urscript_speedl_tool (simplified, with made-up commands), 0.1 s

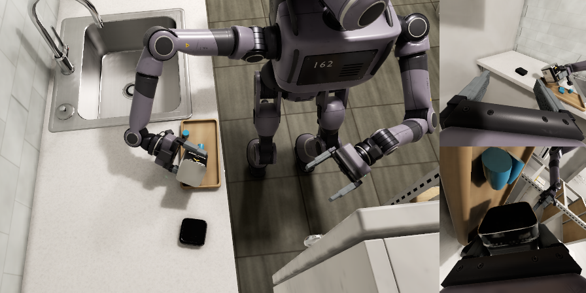R -91 991 406, 90 18 -40, 41 -68 61, 78. L 258 898 317, -86 11 -51, -51 -6 86, 94. Camera 1063, -2 90 43, 100 2 0

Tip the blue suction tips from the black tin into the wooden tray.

right: speedl(in_tool([0.000, 0.000, -0.004, 0.07, -0.10, -0.05]), a=5)
right: rq_move(72)
left: speedl(in_tool([0.000, 0.000, 0.000, 0.00, 0.00, 0.00]), a=5)
left: rq_move(1)
